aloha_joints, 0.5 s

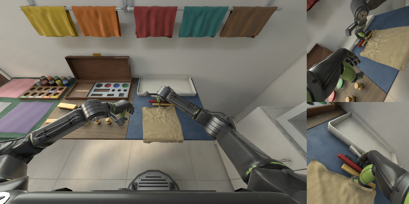R joints 54 12 -64 71 22 -69 55, 609 -43 821, 0 0 -100, 100 -1 0, 37, tips 16 19 124, 21 72 125, 4 72 125, -12 71 122, -28 68 109. L joints 37 53 -49 130 41 -68 34, 423 141 923, 9 -5 -99, -86 51 -11, 30, tips 15 -24 124, 21 -69 125, 4 -69 126, -13 -70 121, -28 -72 109. Torso joints 438. Base. Head 0 49. Camera 102 1 1404, 66 0 -75, 0 -100 0
[0.650, 0.916, -0.852, 2.272, 0.712, -1.189, 0.590, 0.32, 0.015, -0.024, 0.124, 0.021, -0.069, 0.125, 0.004, -0.069, 0.126, -0.013, -0.070, 0.121, -0.028, -0.072, 0.109, 0.940, 0.217, -1.112, 1.233, 0.385, -1.202, 0.956, 0.39, 0.016, 0.019, 0.124, 0.021, 0.072, 0.125, 0.004, 0.072, 0.125, -0.012, 0.071, 0.122, -0.028, 0.068, 0.109, 0.438, 0.000, 0.000, 0.000, 0.002, 0.850]

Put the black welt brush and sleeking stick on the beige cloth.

[0.650, 0.917, -0.852, 2.273, 0.712, -1.189, 0.590, 0.32, 0.015, -0.024, 0.124, 0.021, -0.069, 0.125, 0.004, -0.069, 0.125, -0.013, -0.070, 0.122, -0.028, -0.072, 0.109, 0.953, 0.222, -1.103, 1.259, 0.395, -1.231, 0.951, 0.23, 0.016, 0.035, 0.121, 0.021, 0.064, 0.123, 0.004, 0.068, 0.124, -0.012, 0.068, 0.122, -0.028, 0.068, 0.109, 0.438, 0.000, 0.000, 0.000, 0.002, 0.850]
